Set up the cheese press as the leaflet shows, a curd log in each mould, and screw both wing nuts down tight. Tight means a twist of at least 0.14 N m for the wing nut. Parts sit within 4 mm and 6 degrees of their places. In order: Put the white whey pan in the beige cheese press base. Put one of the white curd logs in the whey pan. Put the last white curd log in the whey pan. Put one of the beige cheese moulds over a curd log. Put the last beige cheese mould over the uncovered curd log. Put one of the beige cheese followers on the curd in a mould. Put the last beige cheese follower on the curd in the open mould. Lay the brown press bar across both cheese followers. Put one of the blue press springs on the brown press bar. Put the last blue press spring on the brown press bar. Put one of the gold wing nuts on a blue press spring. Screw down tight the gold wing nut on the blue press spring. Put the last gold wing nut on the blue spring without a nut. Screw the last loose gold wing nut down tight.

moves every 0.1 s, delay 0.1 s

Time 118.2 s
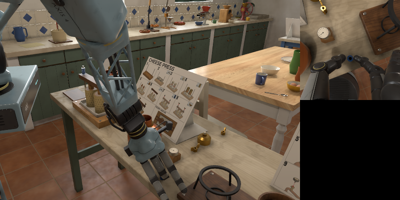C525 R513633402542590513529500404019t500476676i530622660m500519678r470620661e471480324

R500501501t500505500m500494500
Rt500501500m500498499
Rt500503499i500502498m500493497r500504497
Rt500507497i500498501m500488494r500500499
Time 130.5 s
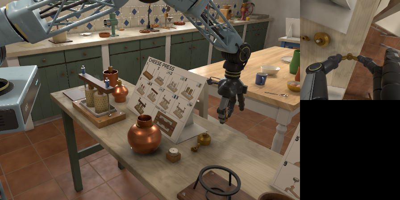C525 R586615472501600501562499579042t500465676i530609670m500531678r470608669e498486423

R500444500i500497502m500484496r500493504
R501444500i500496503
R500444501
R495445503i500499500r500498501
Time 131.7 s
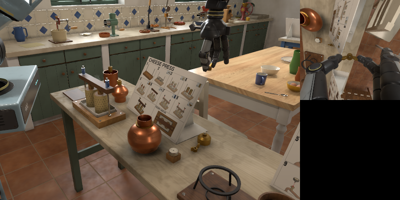C525 R558564484501600500562499578042t500465676i530601674m500531678r470598675e471446422

R449503523
R449503523500501500500
R450504522
R449504522500501501500
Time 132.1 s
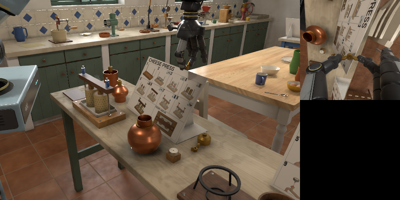C525 R537566493501600501564499577042t500465676i530601674m500531678r470598675e461438426

R450503522
R450503523
R449504522500501501500
R449504522
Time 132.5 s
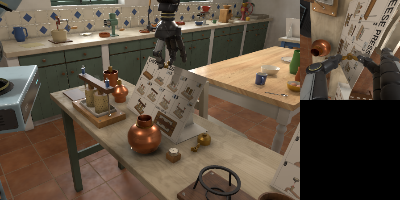C525 R515567502501600501564499577042t500465676i530601674m500531678r470598675e451433430

R449504522
R449503523500501500500
R449504523
R450504523
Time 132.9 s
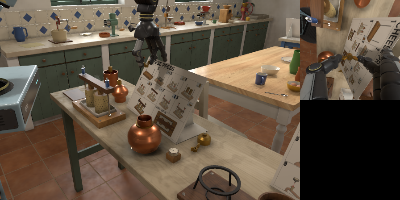C525 R493569512501600501566499575042t500465676i530601674m500531678r470598675e442429436

R450504522
R450504522500501501500
R449504522
R450503522500501500500
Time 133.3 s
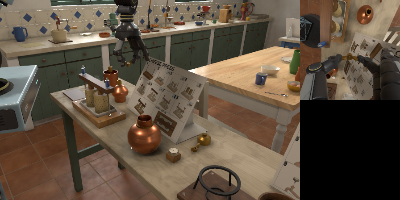C525 R474571520501600500566499575042t500465676i530601674m500531678r470598675e436428440

R450503522
R449504522500501500500
R449504522
R450504522e488502515
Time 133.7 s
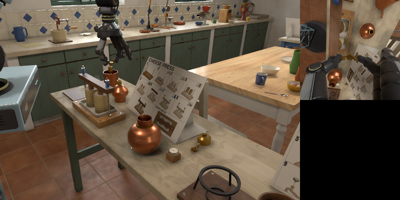C525 R450573530501600500567499574042t500465676i530601674m500531678r470598675e427427448

R450504522
R453504521500501501500
R456503520
R466503515
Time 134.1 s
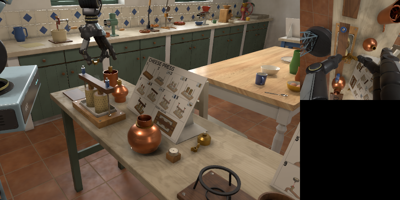C525 R429575539501600500568500573042t500465676i530601674m500531678r470598675e421429455

R478502509
R490501504
R497499501
R500499500
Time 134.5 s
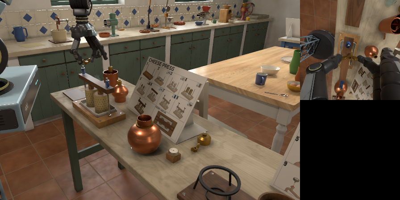C525 R421576543500600500568500573042t500465676i530601674m500531678r470598675e419429457

hold
hold
R492501504
R485503508
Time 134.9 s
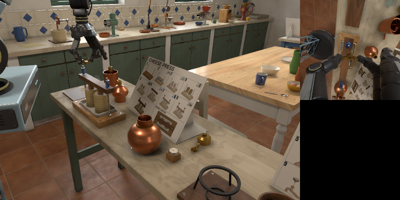C525 R421576543500600500568500573042t500465676i530601674m500531678r470598675e419429457

R485506509
R490508506
R496509502
R498508500501501500500
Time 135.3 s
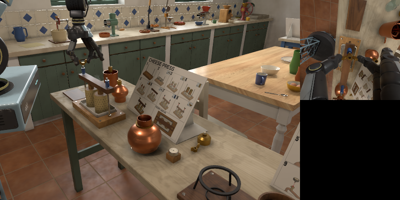C525 R415579546500600500568500573042t500465676i530601674m500531678r470598675e418432462

R499505499
R500501500501503500500
R500502500500520500500
R500502500500538500500
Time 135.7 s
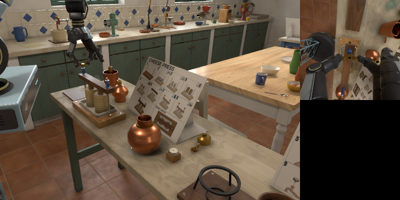C525 R415580546500600501576499564042t500465676i530601674m500531678r470598675e416431462

R500501500500547500500
R500501499500549500500
R500501499500550499500
R500501499500550499500
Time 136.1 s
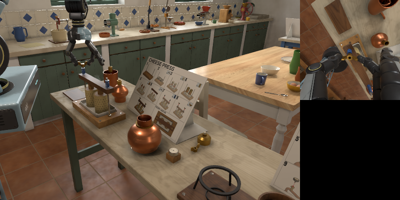C525 R415580546500600501600500500042t500465676i530601674m500531678r470598675e407430463

R500501499500549500500
R500501499500549500500e485500505
R500501500499548500500
R500501499500533499500
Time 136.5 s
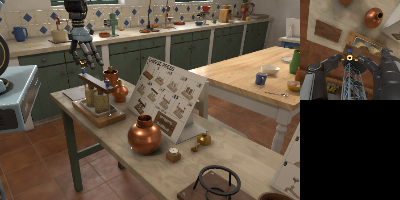C525 R415580546500600500575500434042t500465676i530601674m500531678r470598675e401430465

R500501499500514499500
hold
hold
Rt500506499i500504498m500490498
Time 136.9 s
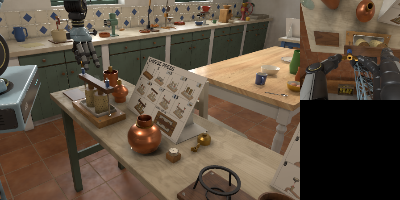C525 R415580546501600500567500426042t500465676i530601674m500531678r470598675e399430465

Rt500501500i500501500m500498500
Rt500499500m500501500
hold
Rt500499500m500501500
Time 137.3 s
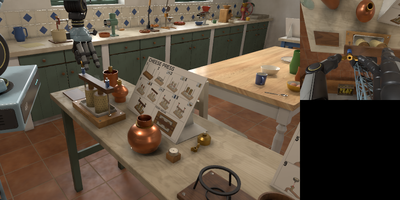C525 R415580546501600500567499426046t500463676i530601675m500532678r470598675e399430465

Rt500499500m500501500
Rt500496500i500506497m500505500r500505497
Rt500493500i500513491m500507500r500514491
Ri500517488r500519487
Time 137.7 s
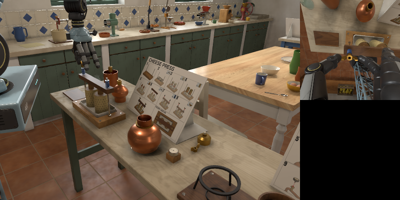C525 R415580546501600500567499426053t500460676i530604672m500536678r470603672e399430465

R499498500t500497500i500512492r500516489
R494496498t500501500i500513490r500512491
R488494497t500501500i500509493r500508494
R481496501r500506495
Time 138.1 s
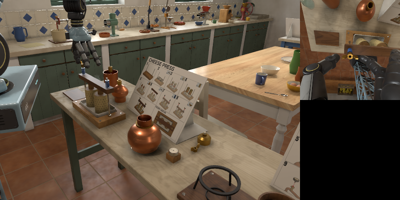C525 R412579545501600500567499426058t500458676i530621660m500540678r470621660e397429464

R477498506i500503497
R479500513
R484500517i500503497r500501499
R491500521i500504496
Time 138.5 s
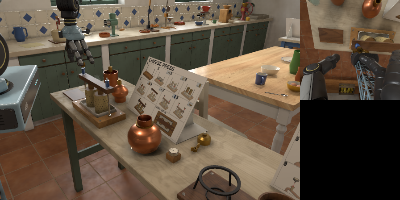C525 R404578549501600500567499426058t500458676i530621660m500540678r470624657e394430467

R498500523
R508500520
R517501515i500505496
R522500506m500499500
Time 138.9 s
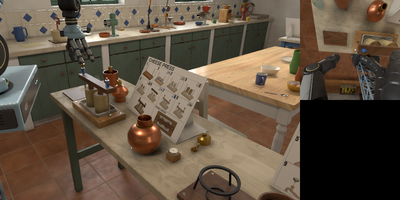C525 R406578558501600499567499425059t500458676i530622659m500540678r470624657e395434472

R523501496i500503497
R518501485
R510501478
R498500477
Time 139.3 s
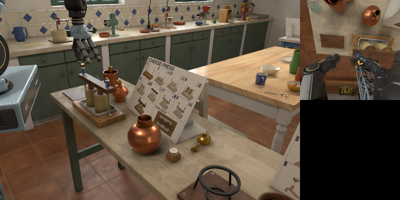C525 R413579554501600500567499426055t500458676i530625656m500537678r470624657e398432469

R488500480m500504500
R480500489
R477500499
R481500512
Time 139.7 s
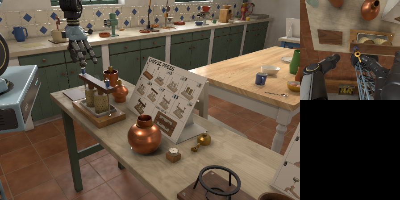C525 R406579549501600500567500426061t500458676i530625656m500543678r470624657e394430466

R488500519
R499500522m500496499
R509500520m500494499
R520500514
